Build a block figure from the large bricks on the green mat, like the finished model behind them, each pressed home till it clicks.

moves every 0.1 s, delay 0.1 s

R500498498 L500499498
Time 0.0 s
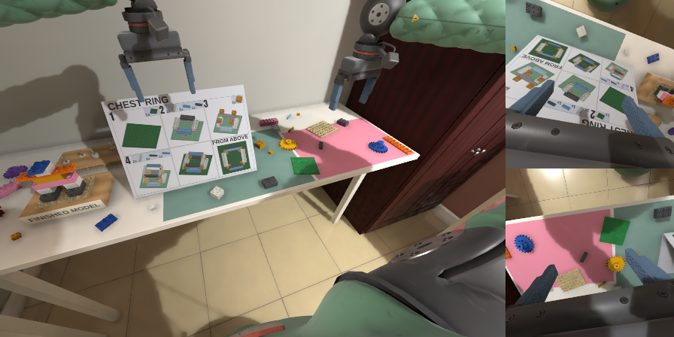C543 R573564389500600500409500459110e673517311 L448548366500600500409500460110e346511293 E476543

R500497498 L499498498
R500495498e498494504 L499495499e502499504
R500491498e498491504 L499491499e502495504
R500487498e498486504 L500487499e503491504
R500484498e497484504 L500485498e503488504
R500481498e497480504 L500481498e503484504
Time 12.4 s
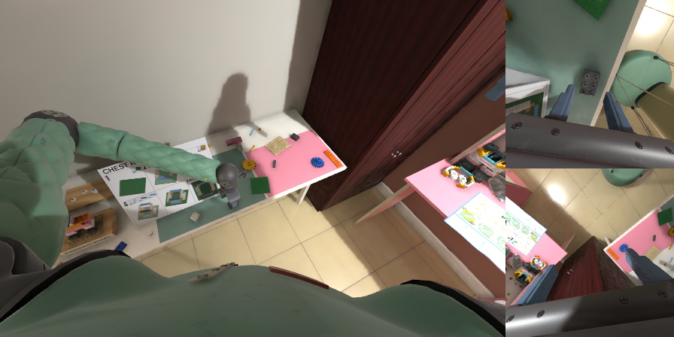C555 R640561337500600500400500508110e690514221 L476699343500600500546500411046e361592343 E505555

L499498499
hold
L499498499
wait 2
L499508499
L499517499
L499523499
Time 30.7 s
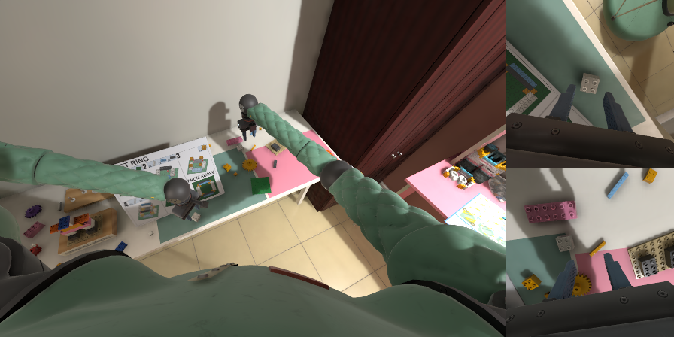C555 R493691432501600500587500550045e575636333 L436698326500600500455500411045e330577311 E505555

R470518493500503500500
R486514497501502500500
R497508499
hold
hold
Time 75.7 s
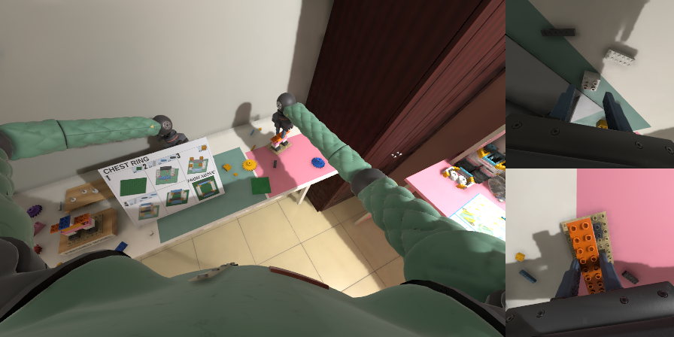C555 R539691438500600500566500425031e600637327 L414699403530594483550500587045e337583321 E505555

hold
R501510497 L501500499
R501505498 L503506499
R501500498 L504514498
R501498498 L506519497
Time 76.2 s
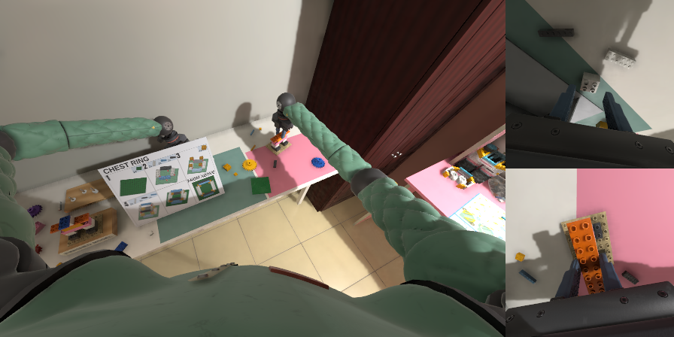C555 R539691438500600500566500425031e600637326 L415701403530594483550500587045e338583321 E505555

L507520495
L507514495
R501498498500500500514 L504509496500500500460
L502503497500500500460
L501500498500500500460
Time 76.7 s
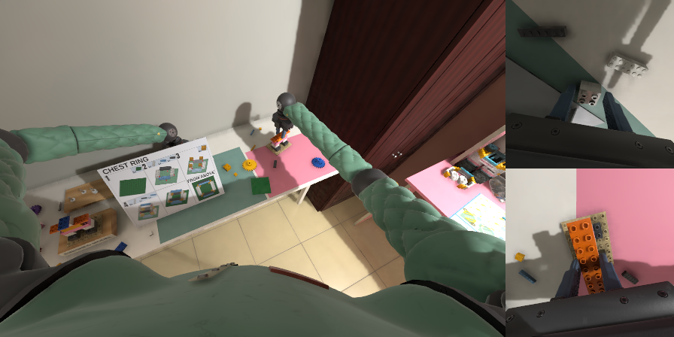C556 R539691437500600500566500425031e601637325 L417709401530594483550500587035e340588321 E505555

L501498499500500500465
R500497499 L501497499
R500492499 L501490499
R502485497500500500515 L502480500
R508480484 L505463500500502501500
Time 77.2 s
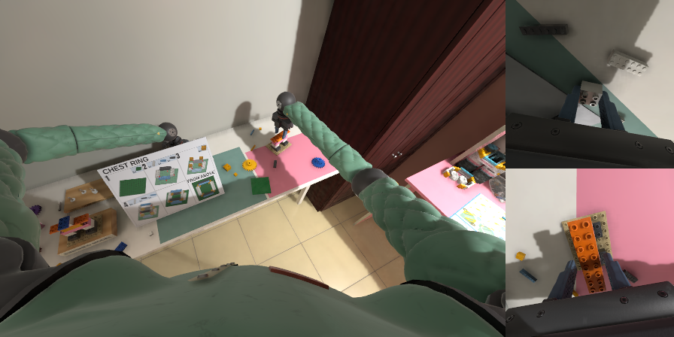C556 R539689437500600500566500425055e601636325 L417707401530594483550500587030e340587321 E505555

R516480469 L509449501500504501500e498481505
R523485455e529512474 L519441504500508500500e503480512
R527490447e536512468 L529441507500512500500e511484519
R528495444e546501470 L540449509500517500500e522491529
R528496444e547497469 L548457513500521500500e532494537
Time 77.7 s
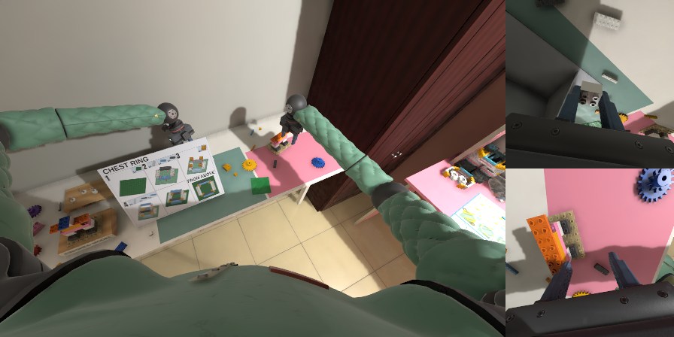C555 R549682418500600501566500425060e616640314 L426681403527594479561500579030e338577323 E505555

R528499443 L556467515499524500500
R527500443 L558476515500525500500
R528500442 L561482515500527500500
R527501444 L560488515500527500500
R526505446 L563492516500528500500
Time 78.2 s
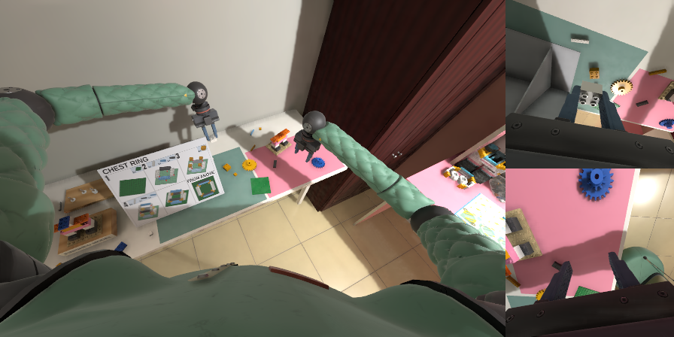C555 R562681389500600501566500425060e639640293 L454668411515594469589500545030e356575342 E505555

R523507453 L563497517501528500500e571505543
R516509467 L563501517501528500500
R509509480 L563503518501528500500
R503506492 L560506518500527500500
L560508518500527500500
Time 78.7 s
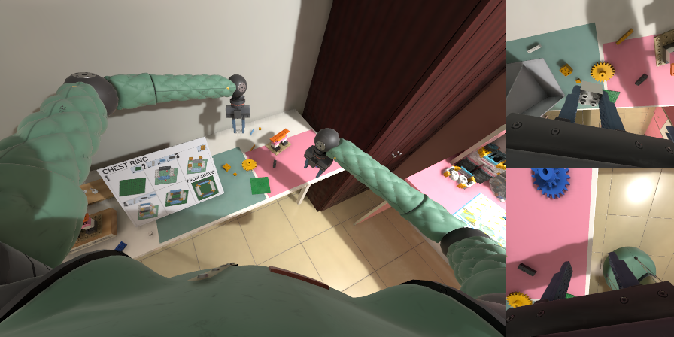C555 R570685372500600500566500424060e651639276 L486668421499594465600500495030e388577362 E505555

L559510517501527500500
L559511517501527500500
L560513517501527500500
L559514517501527500500
L554515517501525500500
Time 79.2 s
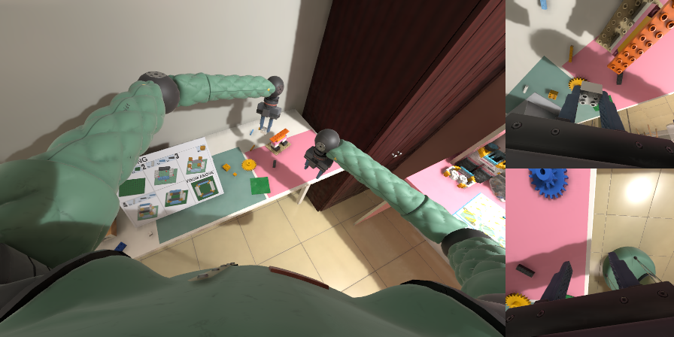C555 R570686372500600500566500425060e651639275 L518675431482593469586500449030e430581371 E505555

L549515516501523499500
L536513512502517499500
L520510506502510499500
L506505503501505500500
hold
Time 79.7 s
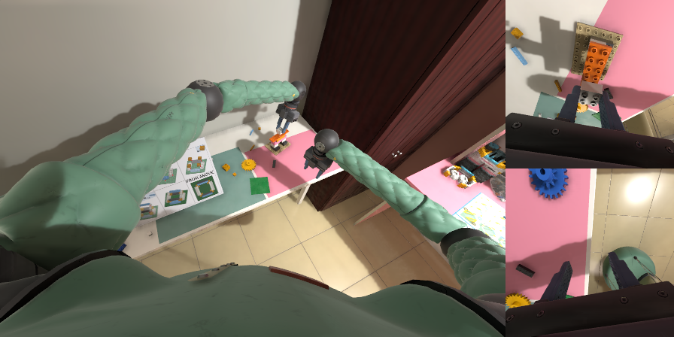C555 R569686372500600500566500425060e650639276 L537682437474594477566500425030e461585368 E505555

R499498499
hold
hold
hold
R498499499
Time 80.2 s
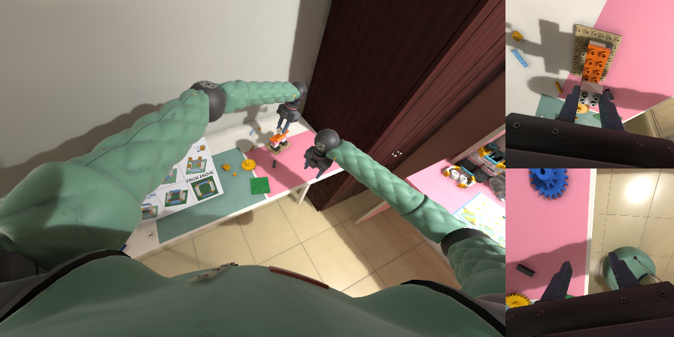C555 R569685372500600500566500425060e650639276 L537682438474594477565500424030e464586368 E505555

hold
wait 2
R499498499
L499498498
hold
hold
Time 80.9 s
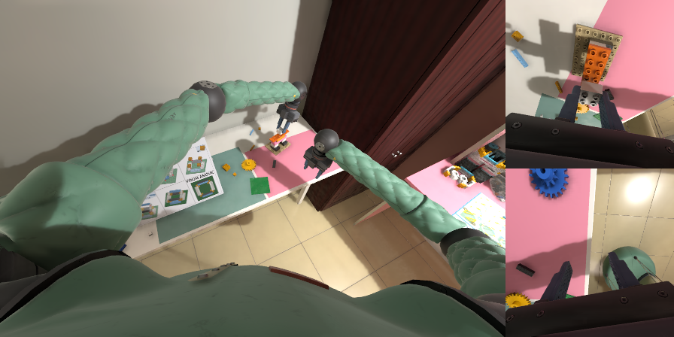C555 R569686372500600500566500425060e650639276 L537682437474594477566500424030e464586368 E505555

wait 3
L499502499
L499505500
L499507499
L498506499
L498506498
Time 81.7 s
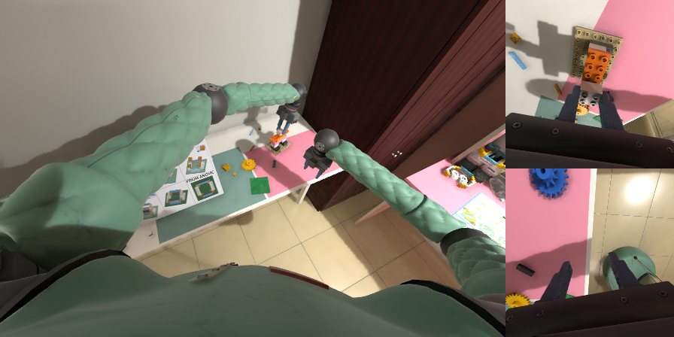C555 R569686372500600500566500425060e650639276 L538685438474594477566500424030e466587367 E505555

L498505498
L499506497
L498510497
L498510497501500499500
hold
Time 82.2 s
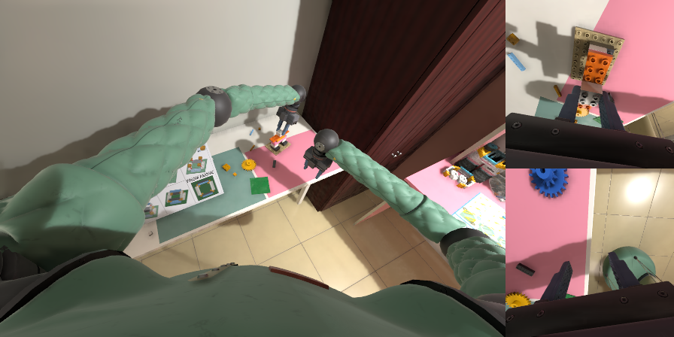C555 R569686372500600500566500425060e650639277 L538686439473594477566500424030e468589367 E505555

hold
hold
L498502497
L498495497
L498493497
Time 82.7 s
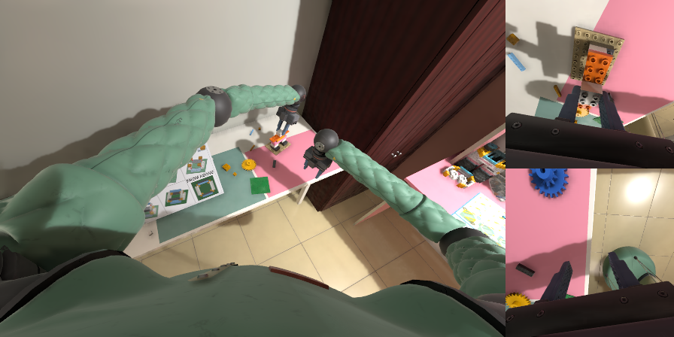C555 R569686373500600500566500425060e650639277 L538686439474594477566500424030e468589367 E505555

hold
hold
L498496497
hold
hold
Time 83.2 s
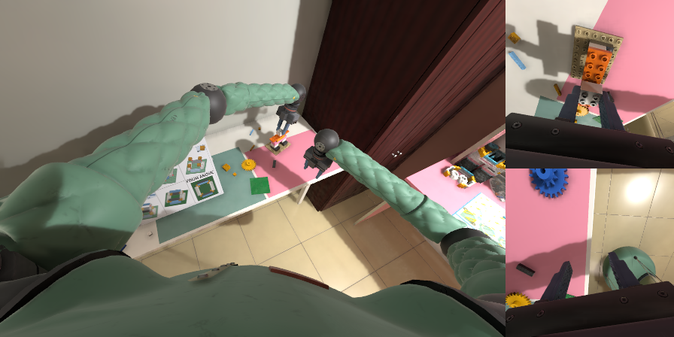C555 R569685372500600500566500425060e650639276 L537684438474594478566500424030e464587367 E505555

hold
hold
hold
hold
hold
L498500498
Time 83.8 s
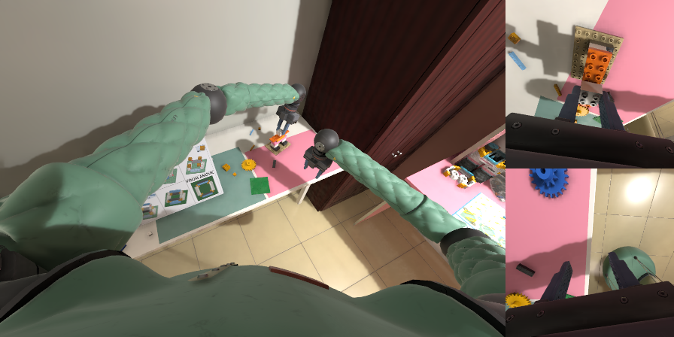C555 R569685372500600500566500425060e650639276 L537685438474594477566500424030e464587367 E505555

L498501498
L498503498
L498504498
L498507498
L498508498
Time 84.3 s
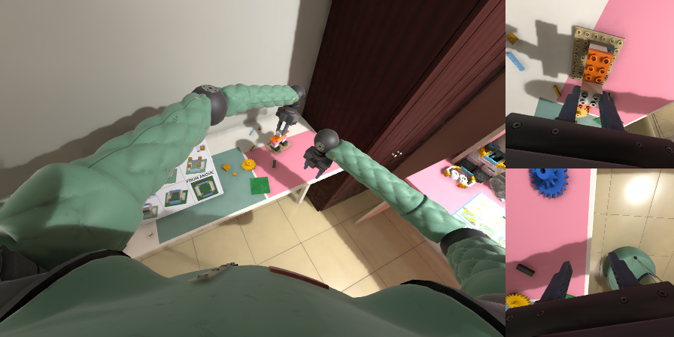C555 R569686372500600500566500425060e650639276 L537686438474594477566500424030e465588367 E505555

L498508498
hold
hold
L498502498
L499499498500500500515
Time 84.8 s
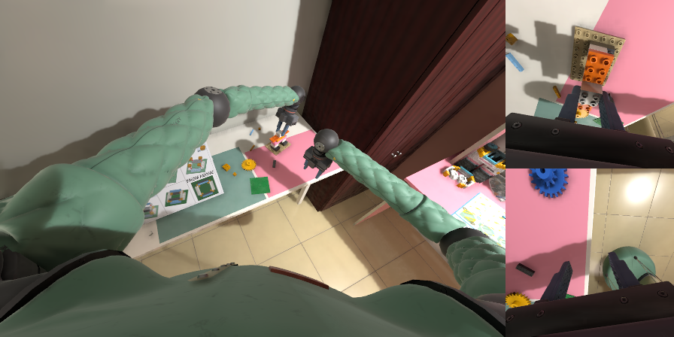C555 R569686372500600500566500425060e650639277 L537687439474594477566500424030e467589367 E505555

L499498498
hold
hold
L498495498
L498489498
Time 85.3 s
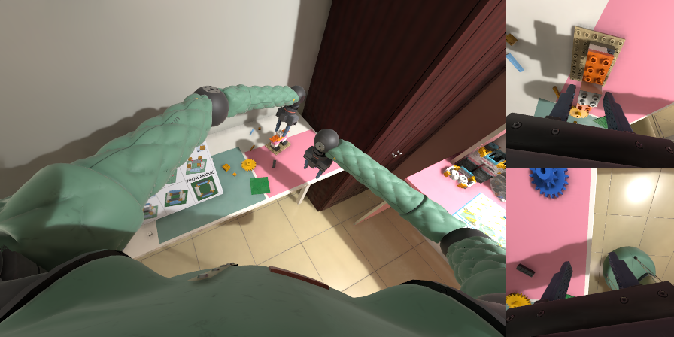C556 R569685371500600500566500425060e650639276 L537687437474594477566500424045e466589366 E505555

L497483496
L490478486501499499500
L480475473501498499500
L470479460501497498500
L464485450501497498500
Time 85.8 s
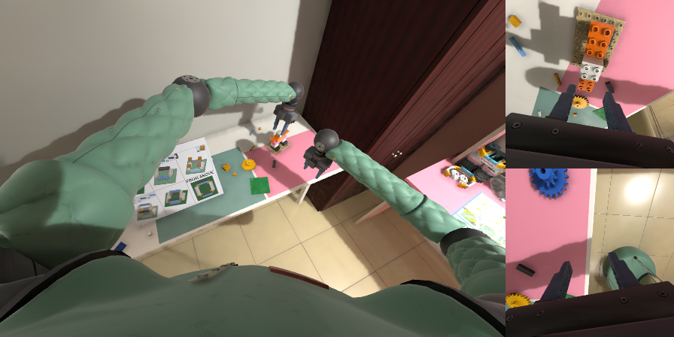C556 R569686372500600500566500425060e650639276 L532678430475594478567500426045e452583370 E505555

L461491448501497498500e439494500
L461493448501497498500e443494497
L460496448501497498500
L459497448501496498500
L457498450501496498500
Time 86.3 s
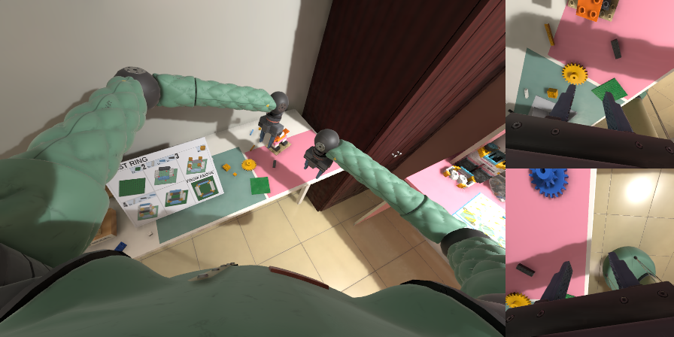C555 R569686372500600500566500425060e651639276 L513674404480596481570500429045e416577370 E505555

L456499451501497498500
L455500451501497498500
L455500451501496498500
L454500452502496499500
L452501453502497499500e451499476
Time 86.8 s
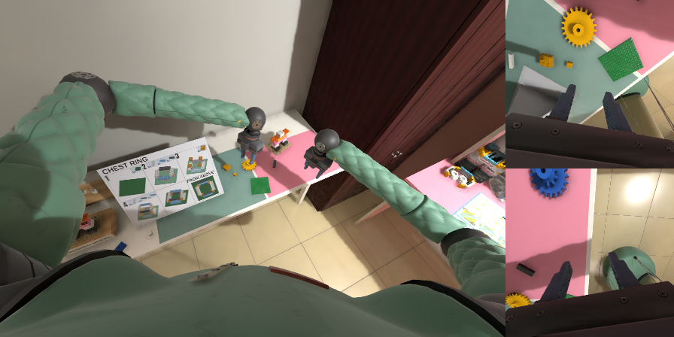C555 R570686372500600500566500425060e651639276 L491674379485597483575500434045e387576362 E505555

L453502455501497498500e452497474
L452502455501497498500
L450503456501497499500
L451503458502497499500
L450504458502496498500
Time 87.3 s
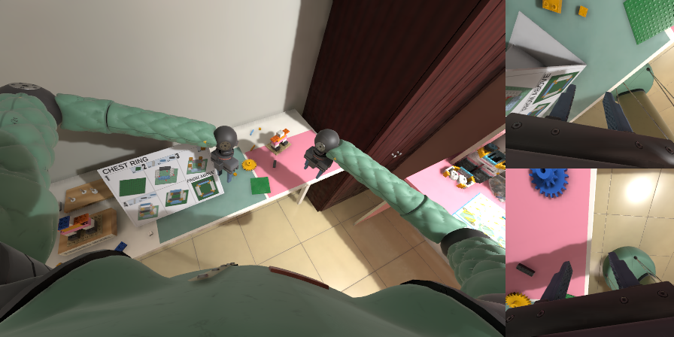C555 R570686372500600500566500425060e652639276 L466676357488598486578500438045e360575347 E505555

L449503458502496498500e453494457
L449504460502497499500
L450504462502497499500
L448505462502497499500
L448505463502497499500
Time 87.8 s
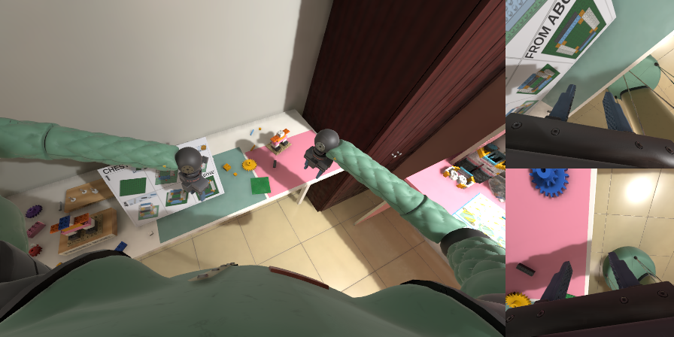C555 R570686372500600500566500425060e652639276 L440678336492599489582500443045e334572322 E505555

L448506464502497498500e463487440
L448507465502497498500
L446507467502497499500
L447507467502497499500
L446508468502497499500
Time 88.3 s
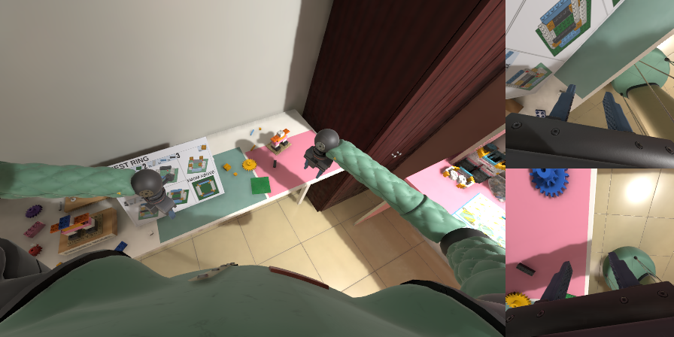C555 R570685373500600500566500425060e652639277 L412682319496600493585500447045e314565287 E505555

L446509469502497499500
L445511470502497499500
L445512472503497499500
L446514473503497499500
Re497501503 L445517474502497499500e498484454
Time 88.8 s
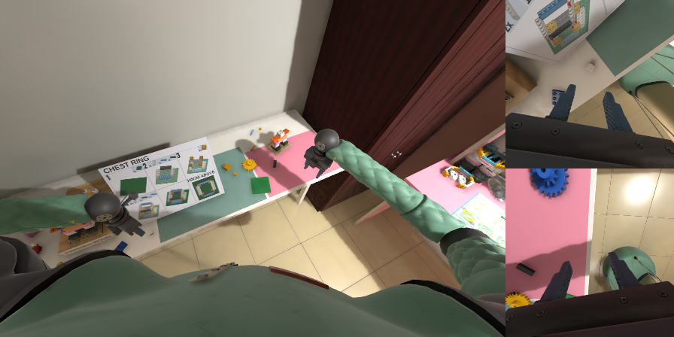C555 R571686373500600500566500425060e652639278 L383689304499600497588500452045e306554252 E505555

L450520477502497500500
L457522481502497500500
L470521486
L485517493501499500500e501500510
L495509497e500501512
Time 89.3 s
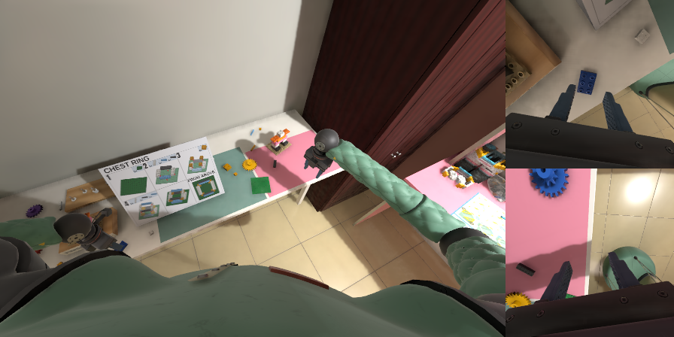C555 R571686374500600500566500425060e652639278 L362700295500600499590500456045e306548237 E505555

Le500501508
hold
hold
L503506502
L504514506
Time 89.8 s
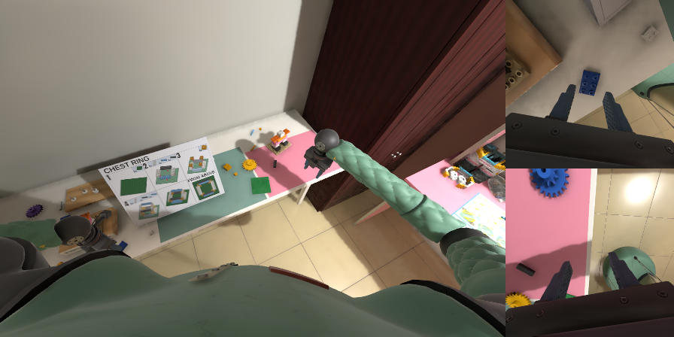C555 R571686373500600500566500425060e652639278 L361702294500600500590500456045e306548238 E505555

L503519506
L502518503
L501514500
L501508498500500500460
L501503498500500500460
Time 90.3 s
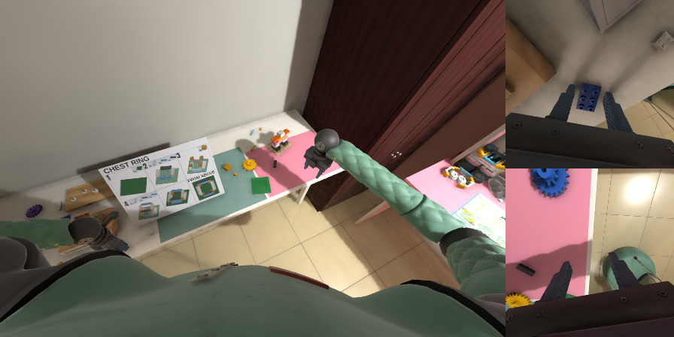C555 R571686373500600500566500425060e652639277 L362711296500600500590500456045e306553248 E505555

L501500499500500500460
L501498499500500500465
L501497499
L501491500
L502482500
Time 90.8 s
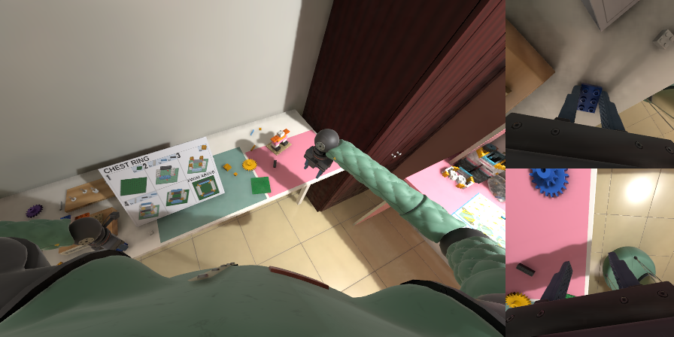C555 R571686373500600500566500425060e652639278 L362711296500600499590500456030e306553248 E505555

L509466502501499500500
L518454505501497500500
L530452511500495500500
L541455516499494500500
L549462521499493500500
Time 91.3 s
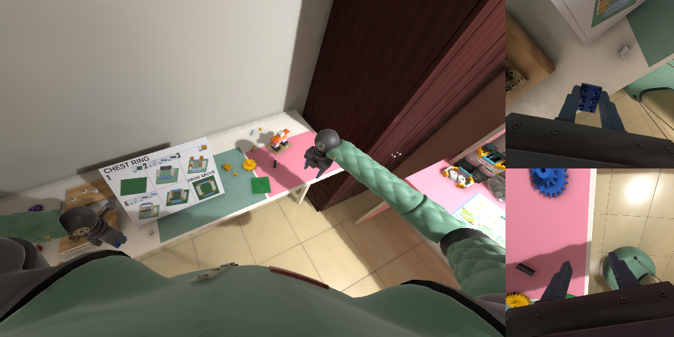C555 R571686374500600500566500425060e652639278 L373690301500600500593500462030e305548240 E505555

L552469524500492500500
L555474526500491500500
L557477527500491500500
L557480527500491500500
L557483528500491500500
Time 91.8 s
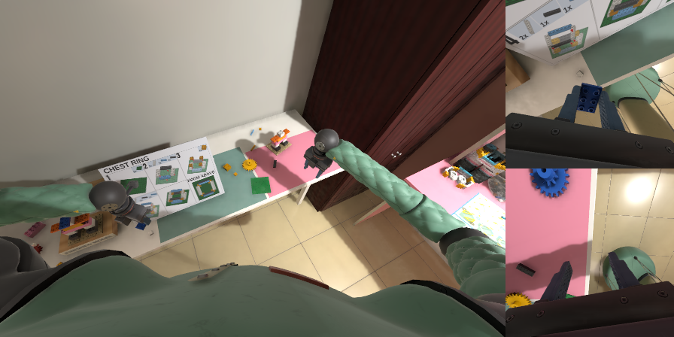C555 R571686373500600500566500425060e652639278 L398678313500600499597500475030e306555255 E505555

L558485530501491500500
L557487531501491500500
L556489532500491500500e526523571
L556490533500491500500e533521573
L554491534500491500500e535518568
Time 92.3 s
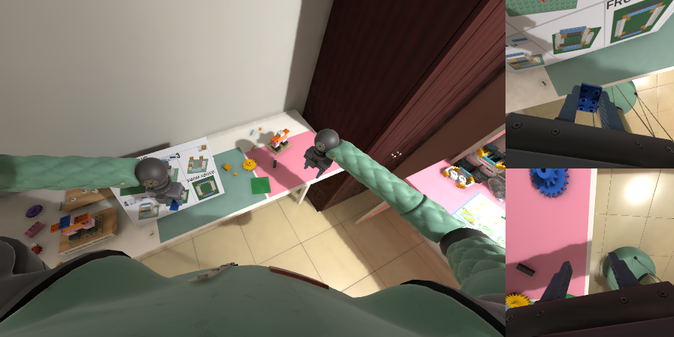C555 R570686373500600500566500425060e652639277 L427671330500600500600500492030e315568289 E505555

L555492535500490499500e539519564
L554493536501490499500e542518560
L554494537501491500500e544516558
L552496538501491500500e546514554
L551497539500490500500
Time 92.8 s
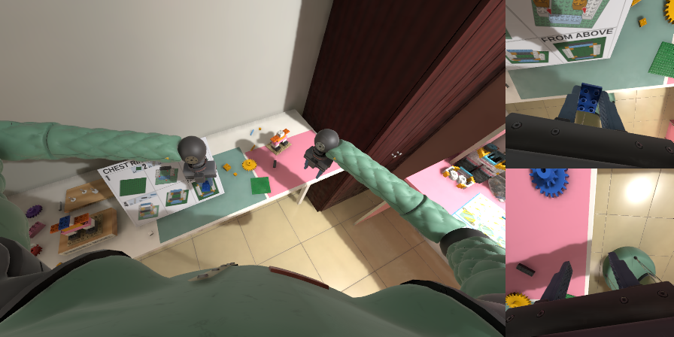C555 R570686373500600500566500425060e652639277 L455668349500600500600500509030e335577321 E505555

L551497540500490500500
L550497541501491500500
L550498543501491500500e550509540
L549499544501490499500e552508537
L546499544501490499500
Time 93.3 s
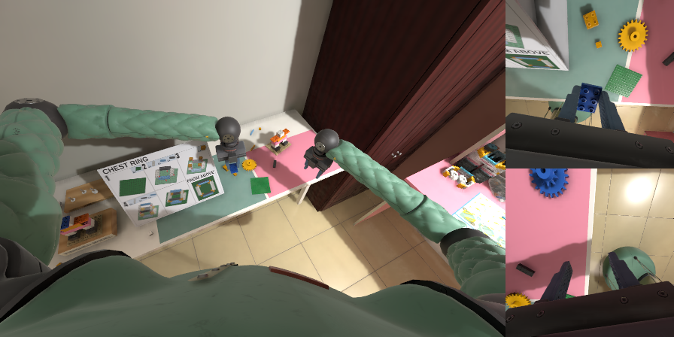C555 R570686372500600500566500425060e651639276 L481668371500600500596500526030e359583343 E505555

L545501544500491500500
L545501545500491500500
L545502547501490500500
L543503548501490500500e553507522
L542504548501491500500e555506520
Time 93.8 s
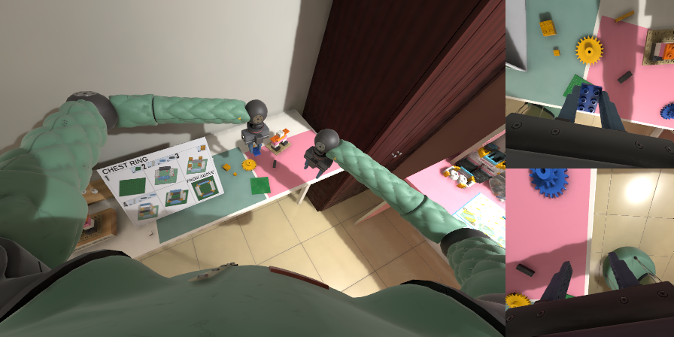C555 R570686372500600500566500425060e651639276 L505669395500600499590501543030e384587358 E505555

L542504550501491499500e557506518
L540506549501491499500
L538507551501490500500
L537509550501490500500
L534511548501491500500
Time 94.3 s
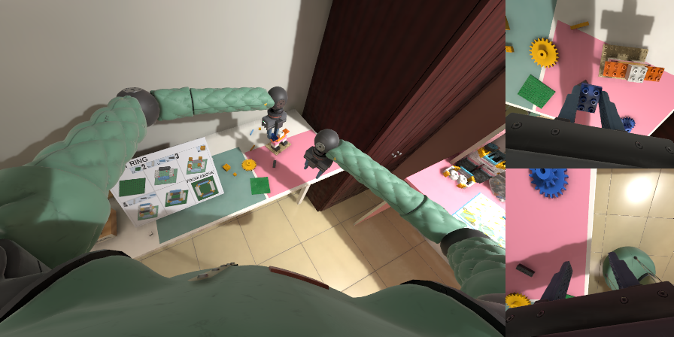C555 R569686372500600500566500425060e651639276 L526673421500600499582501558030e412590366 E505555

L529512543502493500500
L519512531502495500500
L510510518501497500500
L502506508
hold
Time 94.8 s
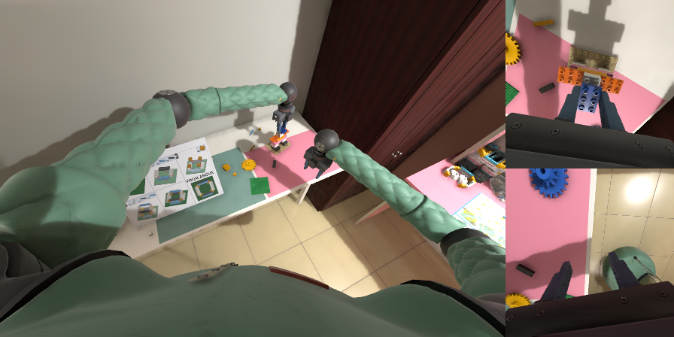C555 R569686371500600500566500425060e650639275 L538679437500600499575501566030e436593368 E505555

hold
hold
hold
hold
L498499498
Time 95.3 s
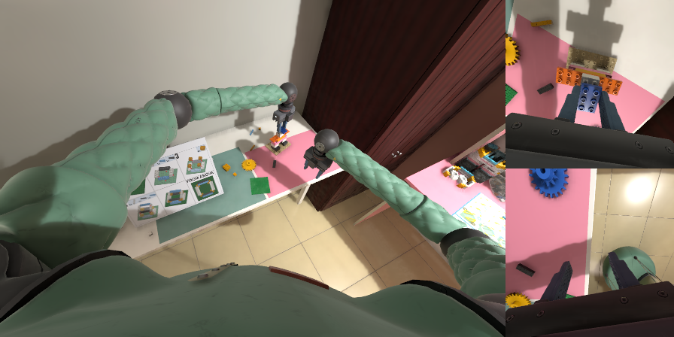C555 R569686372500600500566500425060e651639276 L538679438500600500575501566030e436593368 E505555

L496499498
hold
hold
hold
hold
hold
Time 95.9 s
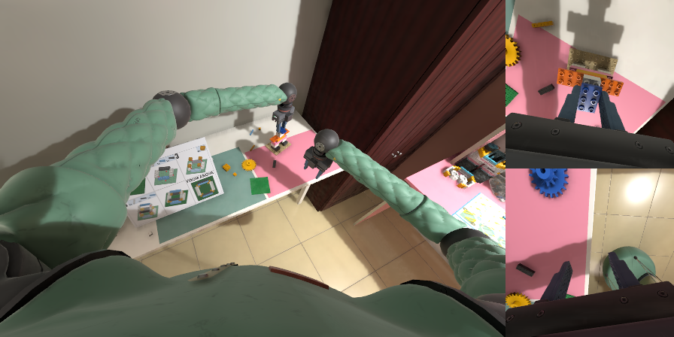C555 R569686372500600500566500425060e650639276 L537680438500600500575501566030e435593368 E505555

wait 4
L499502499
L499505499
L499507499
L499506499
L499506499
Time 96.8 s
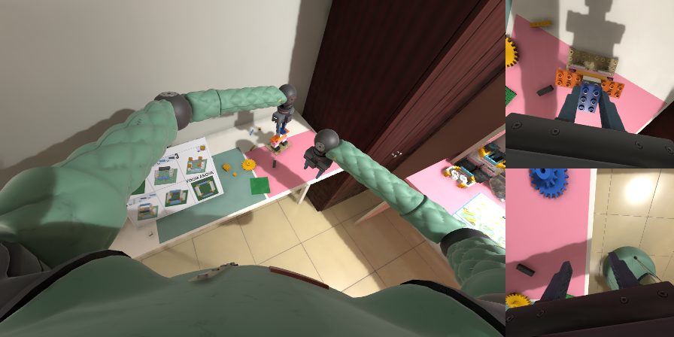C555 R569686372500600500566500425060e650639276 L537682438500600499575501566030e436594367 E505555

L499506499
L498507498
L498509498
L498509498
hold
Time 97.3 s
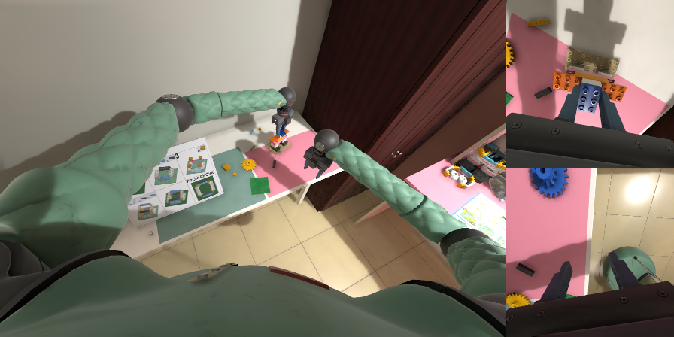C555 R569686372500600500566500425060e650639276 L537685438500600500575500566031e437596367 E505555

L499507498500500500500
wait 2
L499503499
L499499499500500500514
L499498499
hold
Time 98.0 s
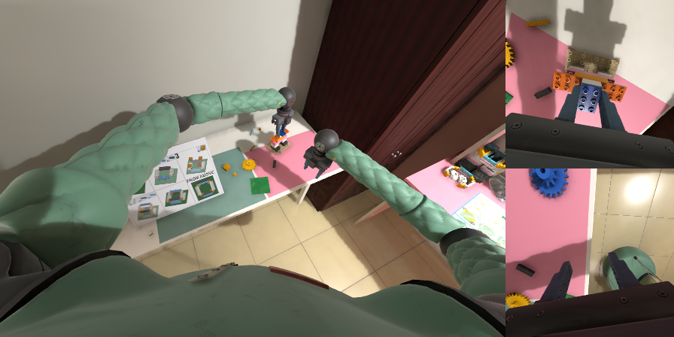C555 R569686372500600500566500425060e650639276 L537684438500600500576500566030e437596367 E505555

hold
L499495498
L499490498
L498485497500500500525
L492479486
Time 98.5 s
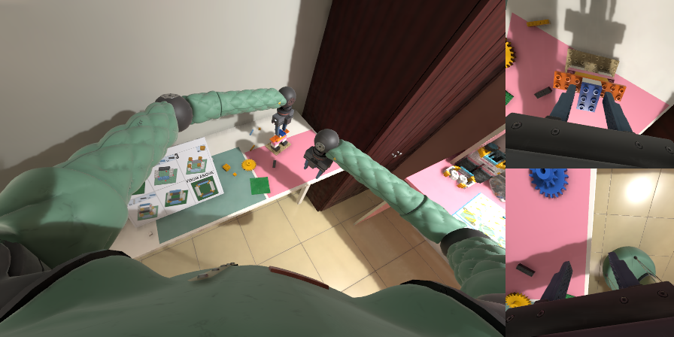C555 R569686372500600500566500425060e650639276 L537683438500600500576500566044e436595367 E505555

L485476472
L478474459
L476474452
L475476452
L478480457
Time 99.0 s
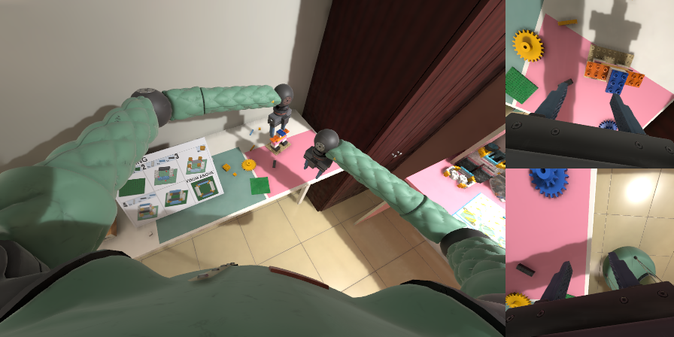C555 R569686372500600500566500425060e651639275 L530672423500600501576500566069e418591367 E505555

L484489468
L491496480e491499498
L496499490
hold
L498499498
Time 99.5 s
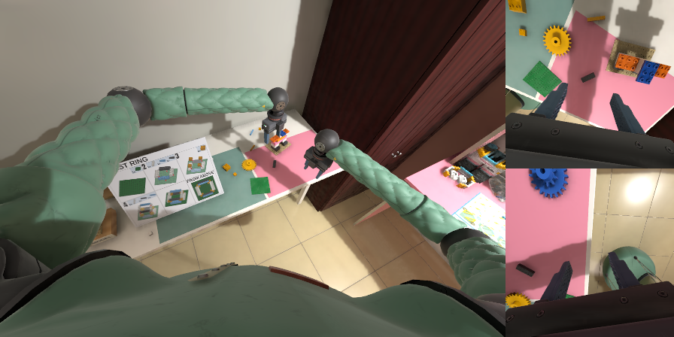C555 R570686372500600500566500425060e651639276 L524667409500600500576500566069e407588366 E505555

hold
hold
L499498499
hold
hold
